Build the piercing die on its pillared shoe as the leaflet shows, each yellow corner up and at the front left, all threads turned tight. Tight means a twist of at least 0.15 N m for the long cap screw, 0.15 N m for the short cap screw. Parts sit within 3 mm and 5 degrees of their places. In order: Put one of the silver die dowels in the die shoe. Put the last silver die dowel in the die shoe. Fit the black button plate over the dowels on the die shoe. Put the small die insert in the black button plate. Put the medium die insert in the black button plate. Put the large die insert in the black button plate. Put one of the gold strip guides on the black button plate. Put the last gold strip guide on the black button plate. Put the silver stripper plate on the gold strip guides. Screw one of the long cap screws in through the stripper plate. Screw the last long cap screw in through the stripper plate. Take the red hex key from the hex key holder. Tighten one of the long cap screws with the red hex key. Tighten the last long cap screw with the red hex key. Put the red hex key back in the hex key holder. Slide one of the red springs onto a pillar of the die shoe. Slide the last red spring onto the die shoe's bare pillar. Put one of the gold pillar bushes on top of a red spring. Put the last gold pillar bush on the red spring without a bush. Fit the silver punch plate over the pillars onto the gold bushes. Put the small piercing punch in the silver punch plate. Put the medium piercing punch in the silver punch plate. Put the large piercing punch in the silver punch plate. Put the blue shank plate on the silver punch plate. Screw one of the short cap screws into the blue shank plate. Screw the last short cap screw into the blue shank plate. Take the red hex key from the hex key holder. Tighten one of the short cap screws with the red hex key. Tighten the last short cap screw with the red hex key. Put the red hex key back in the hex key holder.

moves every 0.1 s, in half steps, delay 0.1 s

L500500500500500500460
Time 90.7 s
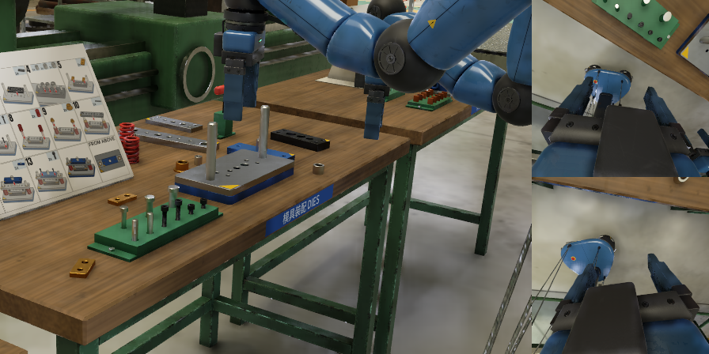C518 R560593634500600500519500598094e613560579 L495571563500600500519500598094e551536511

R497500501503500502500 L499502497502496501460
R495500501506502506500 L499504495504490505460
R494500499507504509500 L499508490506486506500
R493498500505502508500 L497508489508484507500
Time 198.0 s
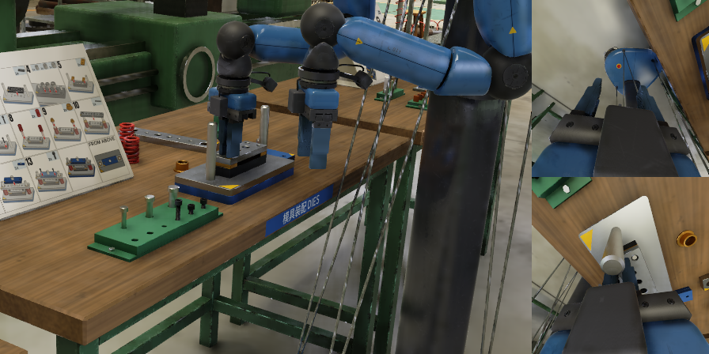C518 R489612639500600501439499579012e552552688 L527595580500600500477500597065e605550580

R503502499500618500500
R503502499498618499500
R503502499498618499500
R501502498500620500500
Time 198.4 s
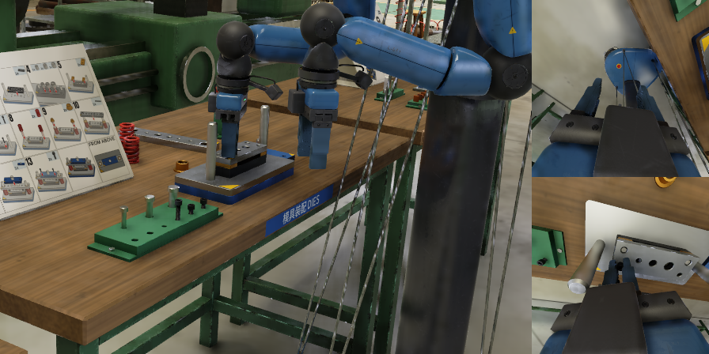C518 R489612639500600500523500597012e552552688 L527595580500600500477500597065e605550580

R501502498500618500500
R501502498500618500500
R501502498500620500500
R501502498499620502500
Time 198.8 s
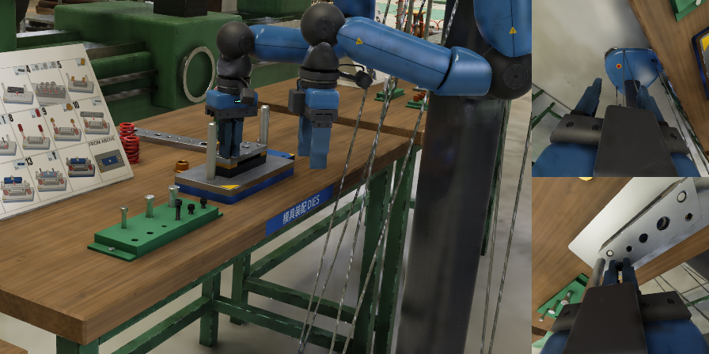C518 R489612639500600500591500543012e552552688 L527595580500600500477500597065e605550580

R501502498499618502500
R501502498500618500500
R501502498498610499510
R501502498500570500508
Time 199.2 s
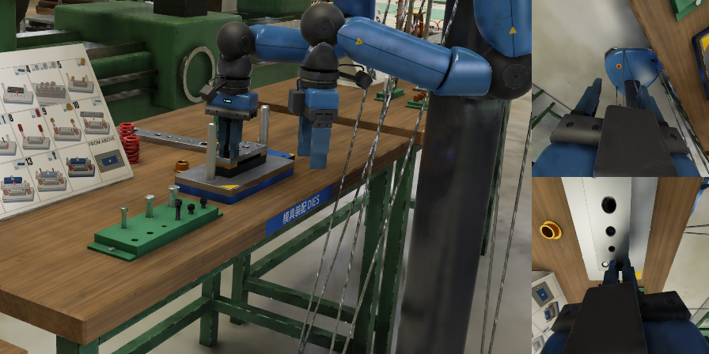C518 R489612639500600500590500457012e552552688 L527595580500600500477500597065e605550580

hold
hold
R500498500497492501500
R499498502497450501500
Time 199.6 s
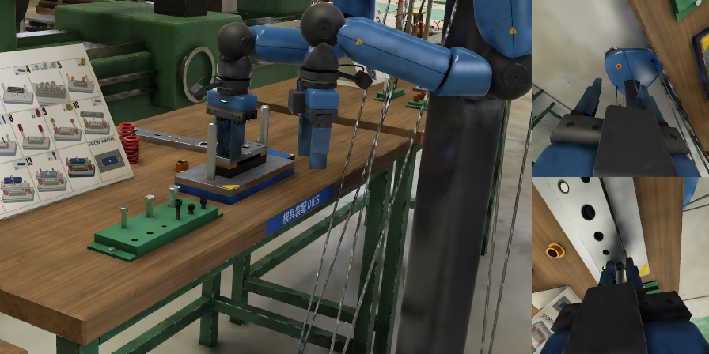C518 R489612638500600500580500440020e552552688 L527595580500600500477500597065e605550580

R501498503500406500500
R502498501500388500500
R500498500500384500500
R500500500500382500500
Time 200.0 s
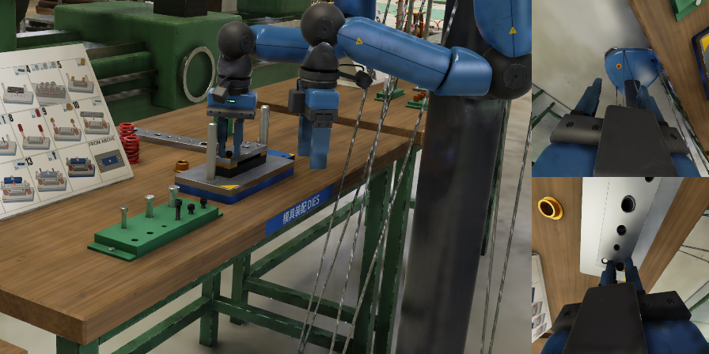C518 R489612639500600499600500505020e552552688 L527595580500600500477500597065e605550580

R500500500500382500500
R500500500500382500500
R500500500502382501500
R500500500502382501500
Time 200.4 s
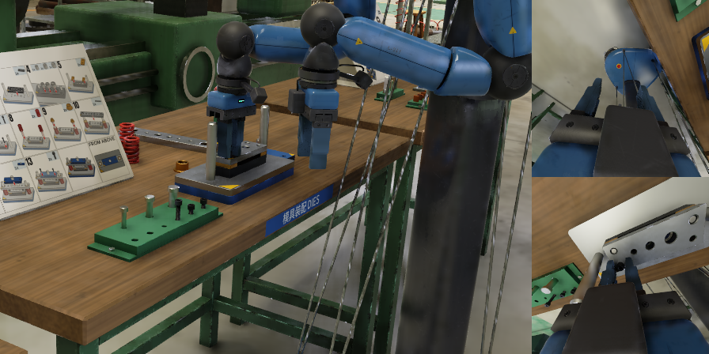C518 R489612639500600500558500581020e552552688 L527595580500600500477500597065e605550580

R500498500501384498500
R500498500501384498500
R500500500500382500500
R500500500500382500500
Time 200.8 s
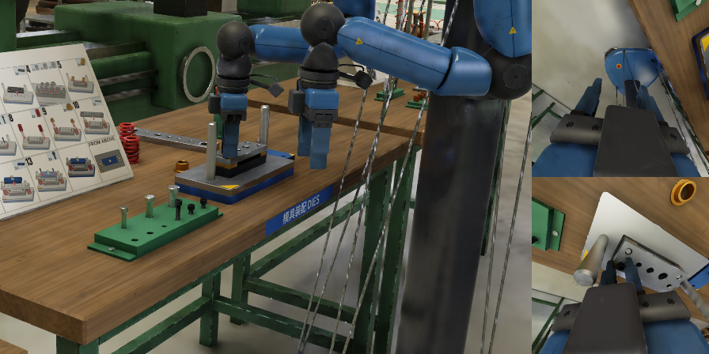C518 R489612639500600500473500596020e552552688 L527595580500600500477500597065e605550580

R500500500500382500500
R500500500500382500500
R502500501500384500500
R500500500500384500500
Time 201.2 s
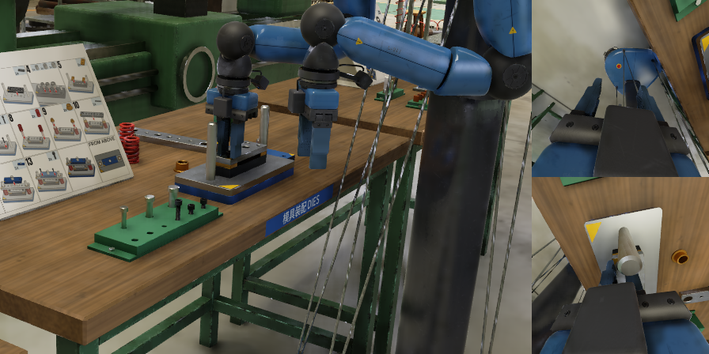C518 R489612639500600500408500539020e552552688 L527595580500600500477500597065e605550580

R500500500500382500500
R500500500502382501500
R500498500502382501500
R500498500500382500500
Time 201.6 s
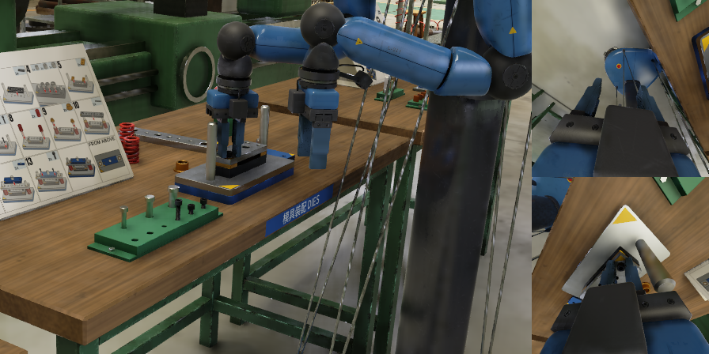C518 R489612639499600501412500452020e552552688 L527595580500600500477500597065e605550580

R500500500500384500500
R500500500500384500500
R500500500501382498500
R500500500500382500500
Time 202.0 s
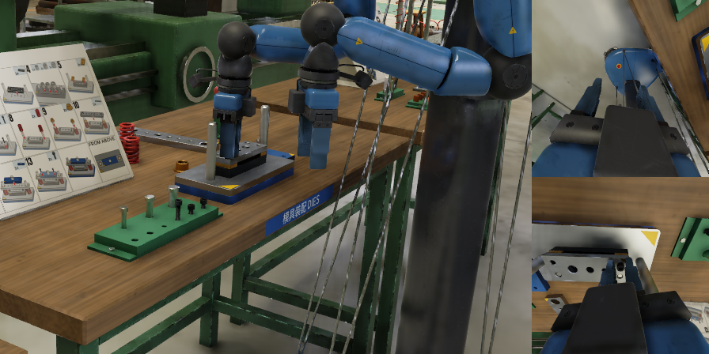C518 R489612639500600500482500402020e552552688 L527595580500600500477500597065e605550580

R500500500500390500500
R500500500500432500500
hold
hold
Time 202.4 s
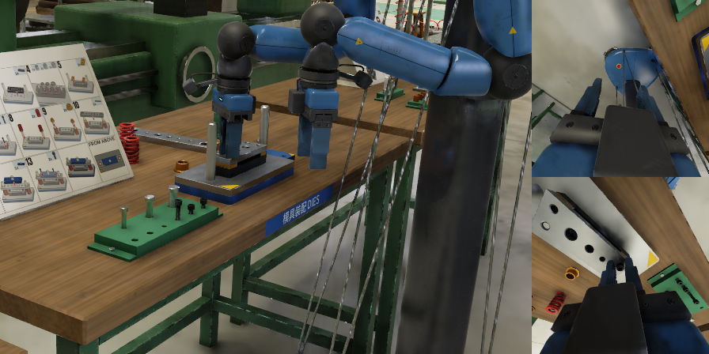C518 R489612639500600500545500411020e552552688 L527595580500600500477500597065e605550580

R500498500500500500500
hold
R500500500500500500480
hold
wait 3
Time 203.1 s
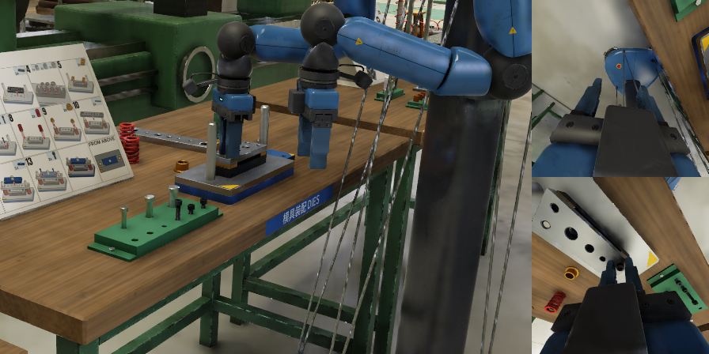C518 R489612639500600500545500411020e552552688 L527595580500600500477500597065e605550580

hold
R500500500500508500500
R500500500500550500500
R500500500500594500500
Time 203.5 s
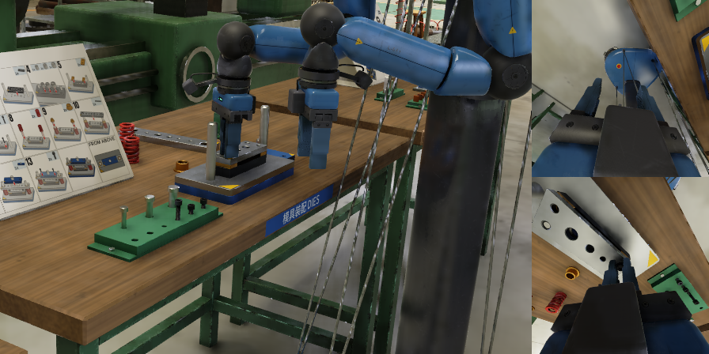C518 R489612639500600500543500410012e552552688 L527595580500600500477500597065e605550580

R500500500500614500500
R500500500500616500500
R500500500500616500500
R501500498500618500500
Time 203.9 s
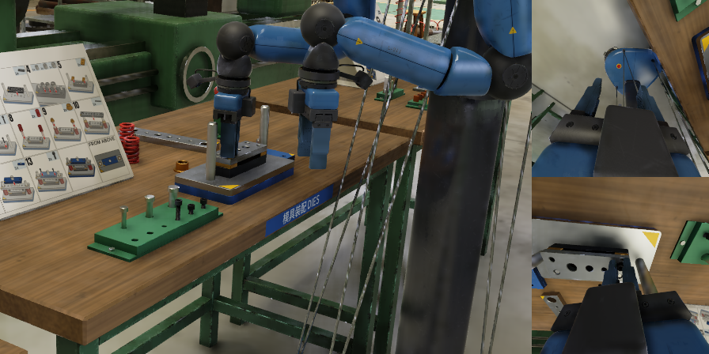C518 R489612639500600500465500406012e552552688 L527595580500600500477500597065e605550580

R501500498500618500500
R500500500500618500500
R500500500500618500500
R500500500502616501500
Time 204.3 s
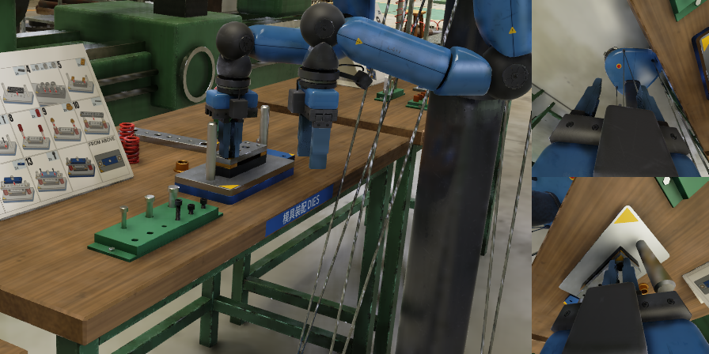C518 R489612639500600500405500469012e552552688 L527595580500600500477500597065e605550580

R500500500500616500500
R501500498499618502500
R501500498499618502500
R501500498500616500500
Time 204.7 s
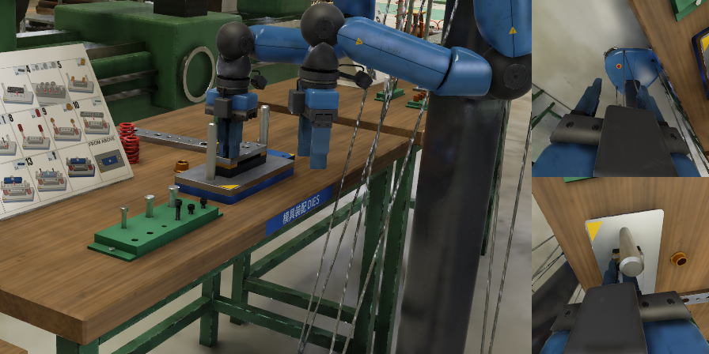C518 R489612639500600501416500555012e552552688 L527595580500600500477500597065e605550580

R501500498500618500500
R501500498500618500500
R501500498500616500500
R501500498499616502500
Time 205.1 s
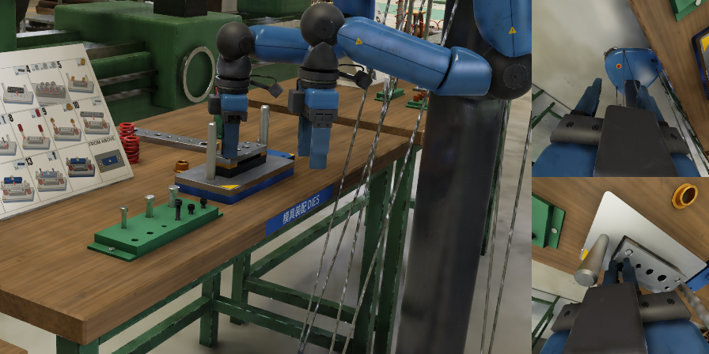C518 R489612639500600501480499598012e552552688 L527595580500600500477500597065e605550580

R501500498499618502500
R501500498500618500500
R501500498498618499500
R501500498497618501500
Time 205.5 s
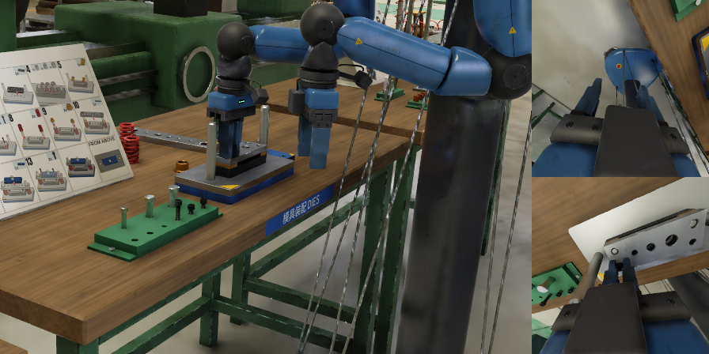C518 R489612639500600501572500570012e552552688 L527595580500600500477500597065e605550580

R501500498499616502500
R501500498500616500500
R501500498500618500500
R501500498500610500510
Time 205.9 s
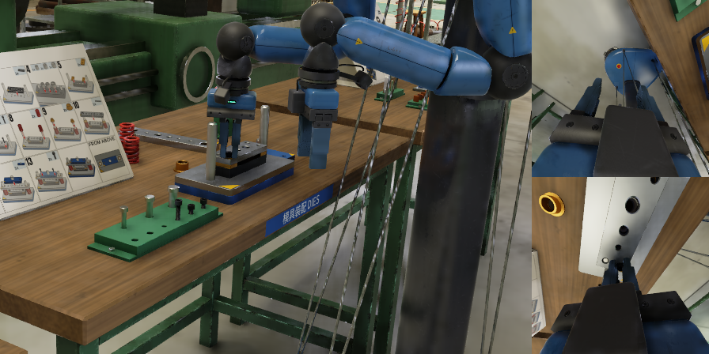C518 R489612639500600500599500488012e552552688 L527595580500600500477500597065e605550580

R501500498500568500507
hold
hold
R501500498500500500500
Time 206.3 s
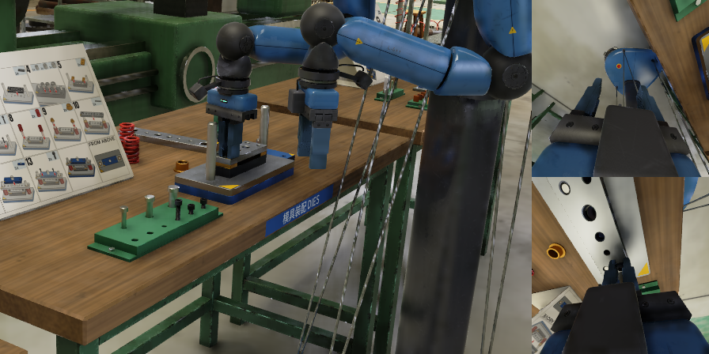C518 R489612639500600500579500439012e552552688 L527595580500600500477500597065e605550580

R500498500
R499498502500492500500
R499500502500450500500
R500500500500406500500
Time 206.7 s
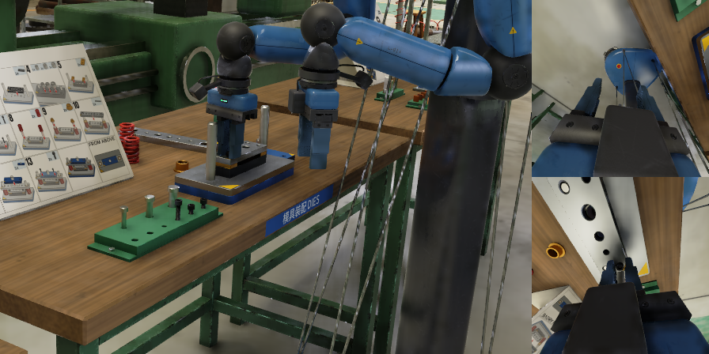C518 R489612639500600500581500441019e552552688 L527595580500600500477500597065e605550580

R502500501500386500500
R502500501500382500500
R500500500500382500500
R500500500500382500500
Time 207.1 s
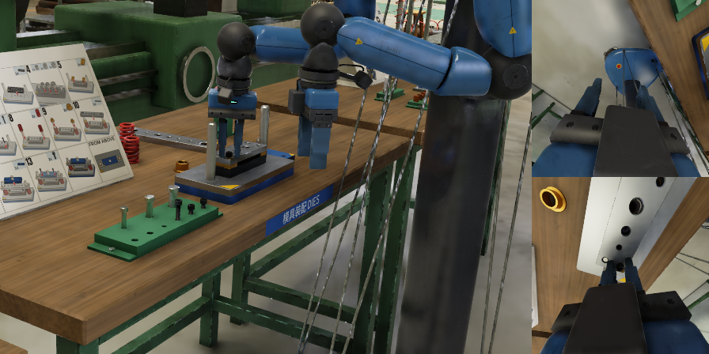C518 R489612639500600500599500516019e552552688 L527595580500600500477500597065e605550580

R500500500500382500500
R500498500501384498500
R500498500501384498500
R500500500500382500500
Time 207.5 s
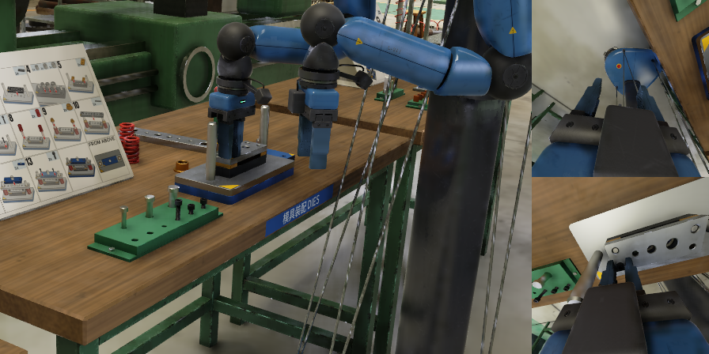C518 R489612639500600500549500587019e552552688 L527595580500600500477500597065e605550580

R500500500500382500500
R500500500500382500500
R500500500500382500500
R500500500501384498500
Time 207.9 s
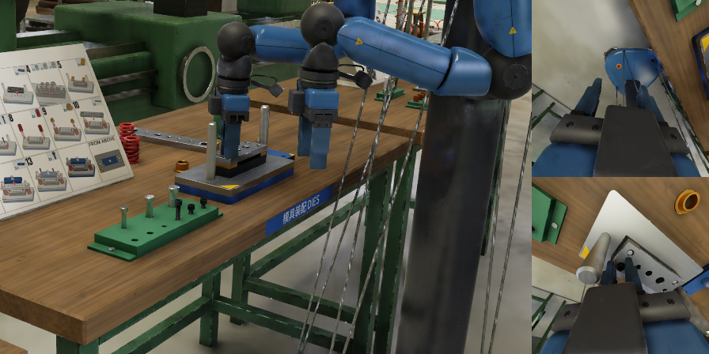C518 R489612639500600500462500592019e552552688 L527595580500600500477500597065e605550580

R500500500501384498500
R500498500500382500500
R500498500500382500500
R500500500500382500500
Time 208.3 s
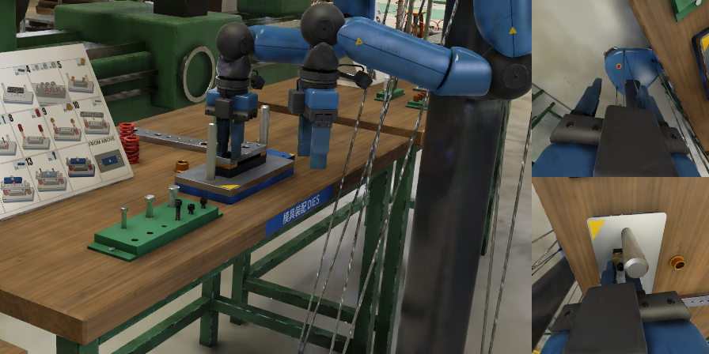C518 R489612639500600500404500528019e552552688 L527595580500600500477500597065e605550580

R500500500500384500500
R500500500500384500500
R500500500500382500500
R500500500500382500500
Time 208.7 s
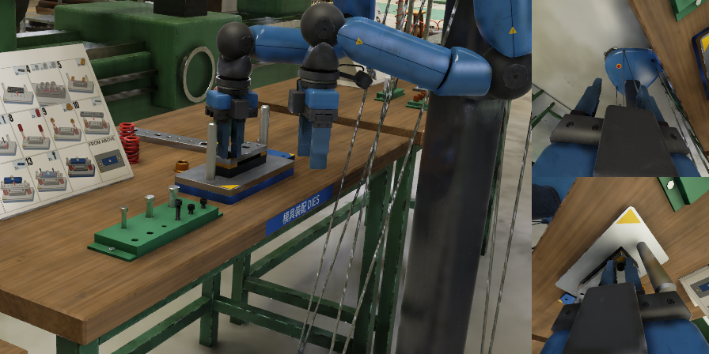C518 R489612639500600500418500443019e552552688 L527595580500600500477500597065e605550580

R500500500500382500500
R500500500500382500500
R500498500500384500500
R500498500500392500500
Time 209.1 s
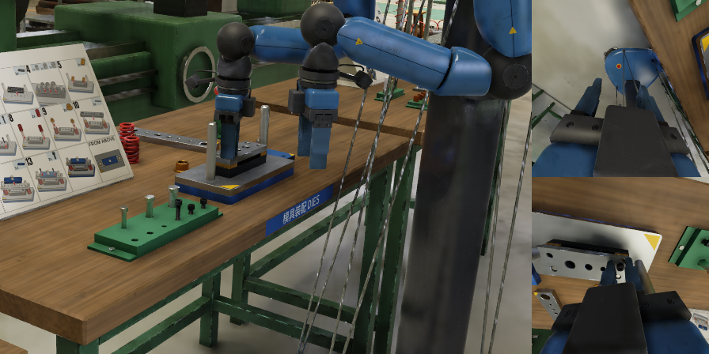C518 R489612639500600500483500401019e552552688 L527595580500600500477500597065e605550580

R500500500500432500500
R500500500500476500500
hold
hold
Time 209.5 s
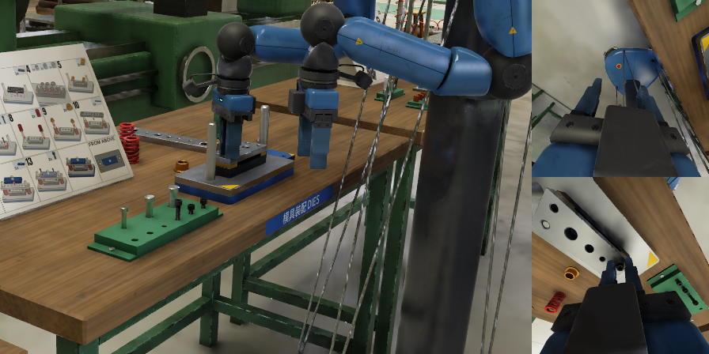C518 R489612639500600500545500411019e552552688 L527595580500600500477500597065e605550580

R500500500500502500481
hold
hold
hold
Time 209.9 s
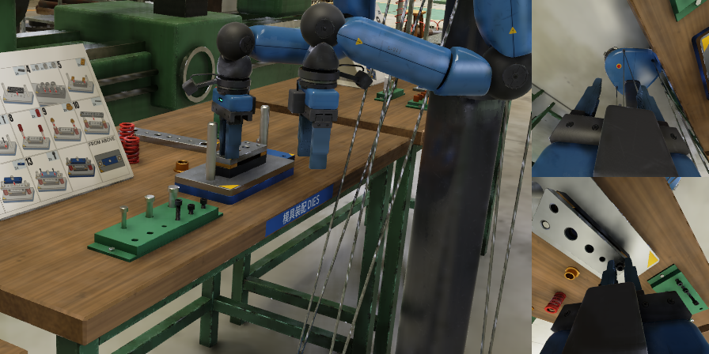C518 R489612639500600501544501410013e552552688 L527595580500600500477500597065e605550580

hold
hold
R500500500500508500500
R500500500500548500500
R500500500499594502500
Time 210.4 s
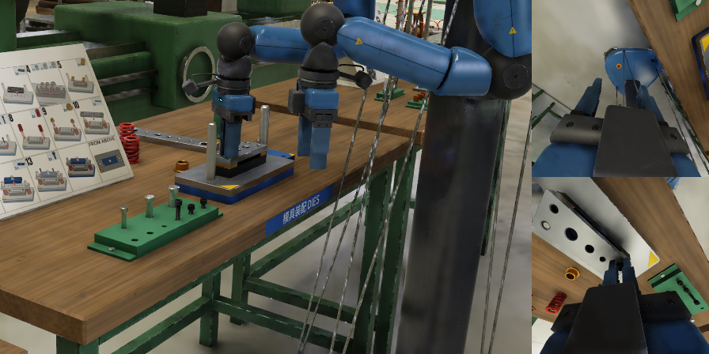C518 R489612639500600500542501409012e552552688 L527595580500600500477500597065e605550580

R501500498499614502500
R501500498500616500500
R501500498498616499500
R501500498500618500500
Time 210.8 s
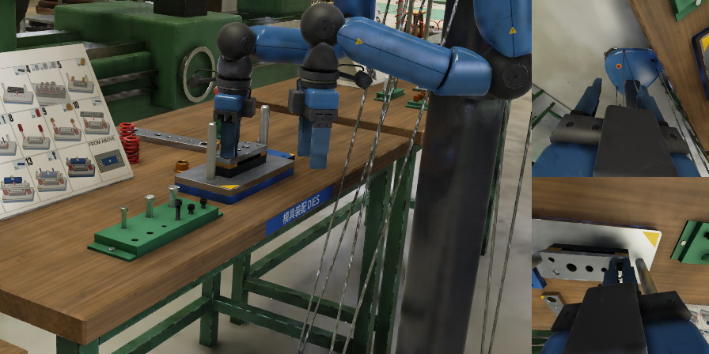C518 R489612639499600501465500406012e552552688 L527595580500600500477500597065e605550580

R501500498500618500500
R501500498499618502500
R501500498499618502500
R501500498500616500500
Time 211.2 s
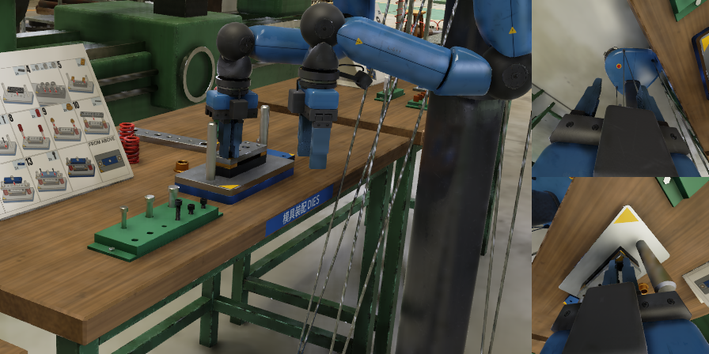C518 R489612639500600501405500469012e552552688 L527595580500600500477500597065e605550580

R501500498498616499500
R501500498498618499500
R501500498500618500500
R501500498500616500500
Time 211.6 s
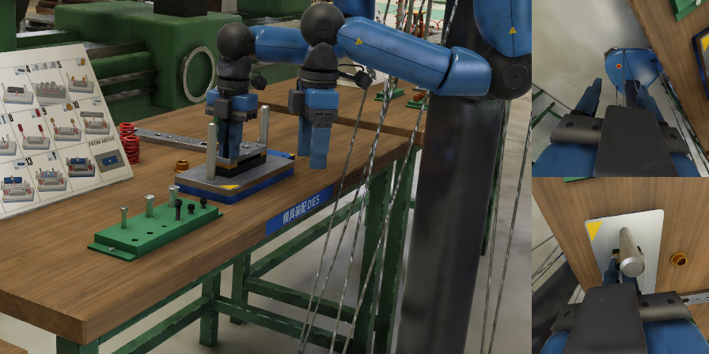C518 R489612639500600501416500555012e552552688 L527595580500600500477500597065e605550580

R501500498499618502500
R501500498499618502500
R501500498500616500500
R501500498498618499500
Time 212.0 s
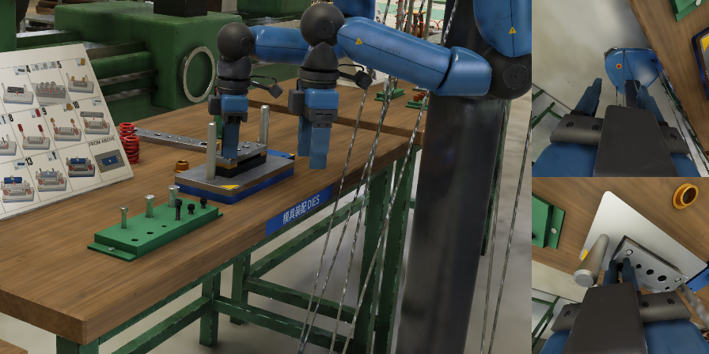C518 R489612639500600501491499600012e552552688 L527595580500600500477500597065e605550580

R501500498498618499500
R501500498500618500500
R501500498499618502500
R501500498499616502500
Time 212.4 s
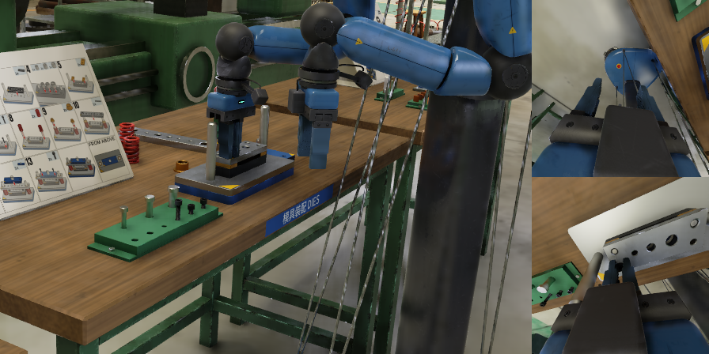C518 R489612639500600500572500569012e552552688 L527595580500600500477500597065e605550580

R500500500500616500500
R500500500500618500500
R500500500500618500500
R501500498500608500510
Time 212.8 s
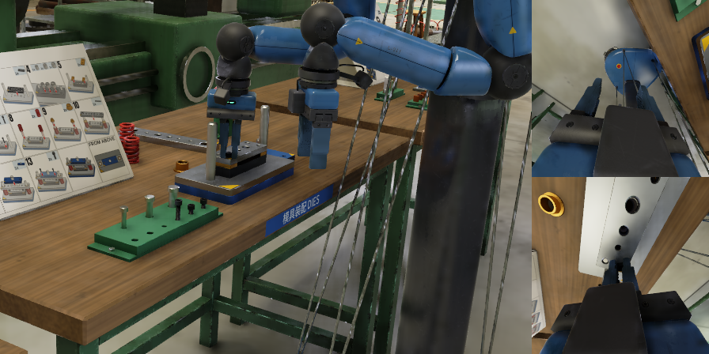C518 R489612639500600500599500487012e552552688 L527595580500600500477500597065e605550580

R501500498500568500508
hold
hold
hold
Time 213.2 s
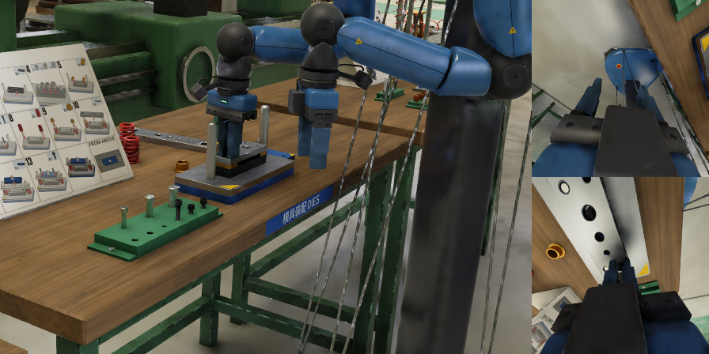C518 R489612639500600500579500439015e552552688 L527595580500600500477500597065e605550580

R500500500
R499500502500492500500
R499500502500452500500
R502500501500406500500
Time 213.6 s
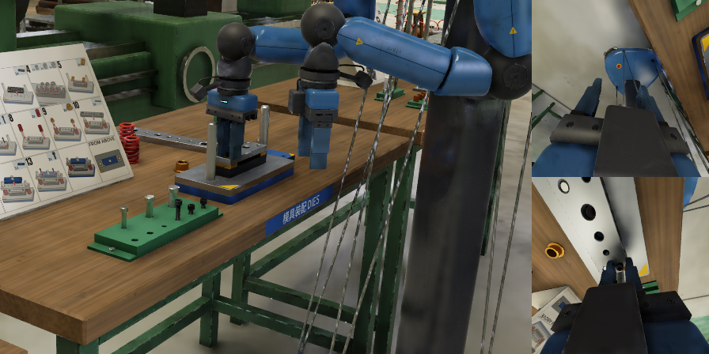C518 R489612639500600500581500441020e552552688 L527595580500600500477500597065e605550580

R502500501500386500500
R500500500500382500500
R500500500500382500500
R500500500500382500500
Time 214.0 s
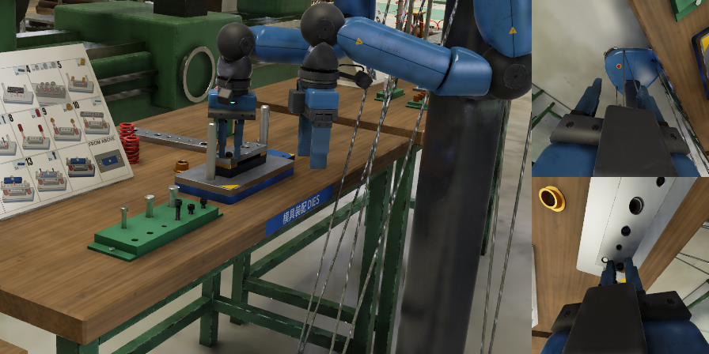C518 R489612639500600500599500516020e552552688 L527595580500600500477500597065e605550580

R500500500500384500500
R500500500500384500500
R500500500501382498500
R499500502501382498500
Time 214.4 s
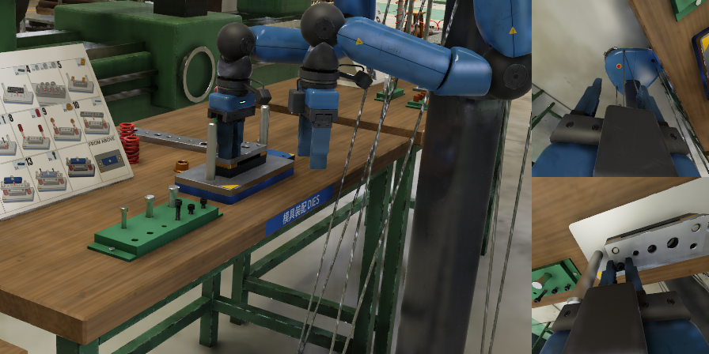C518 R489612639500600500549500587020e552552688 L527595580500600500477500597065e605550580

R500500500500382500500
R500500500500382500500
R500500500500384500500
R500500500500384500500
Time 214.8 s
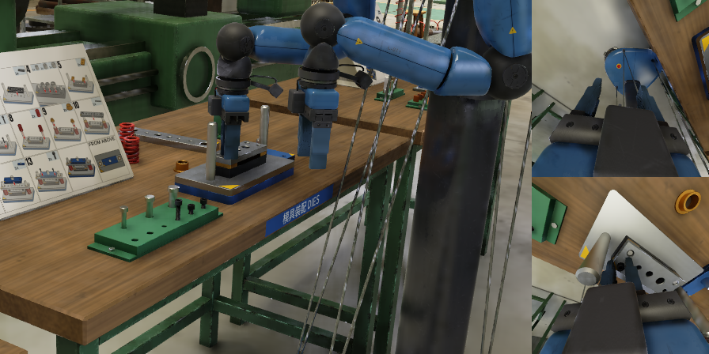C518 R489612639500600500462500592020e552552688 L527595580500600500477500597065e605550580

R500500500500382500500
R502500501500382500500
R502500501500382500500
R500500500502382501500
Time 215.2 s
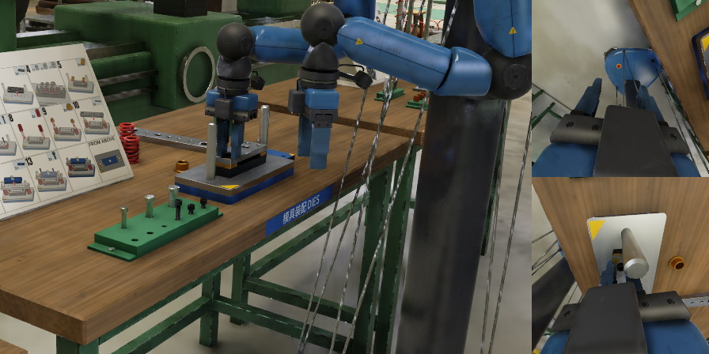C518 R489612639500600500404500528020e552552688 L527595580500600500477500597065e605550580

R500500500502384501500
R500500500501384498500
R500500500501382498500
R500500500500382500500
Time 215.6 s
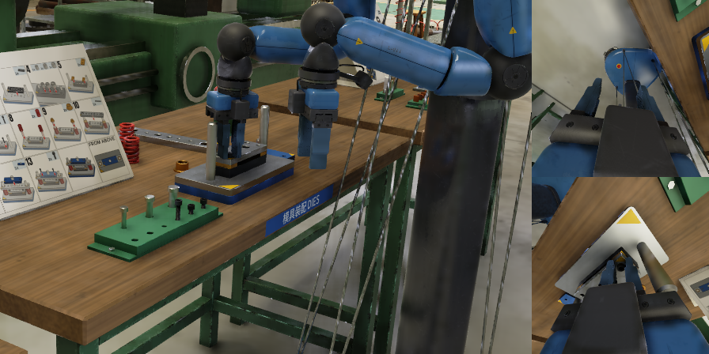C518 R489612639500600501418500443020e552552688 L527595580500600500477500597065e605550580

R500500500500382500500
R500500500500382500500
R500500500500384500500
R502500501500392500500
